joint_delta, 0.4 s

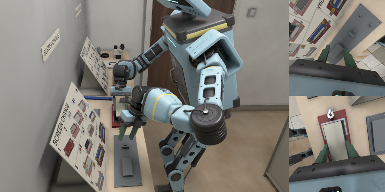R joints 54 24 -59 110 -129 89 -23, 383 -33 823, 1 30 -95, 100 -1 0, 53. L joints 66 70 -70 135 -131 80 0, 375 305 888, 31 5 -95, -87 -40 -30, 44. Torso joints 469. Base. Camera 437 1093 1518, -14 -87 -48, -99 13 6

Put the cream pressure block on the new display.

R496500497492495494497496 B500500500
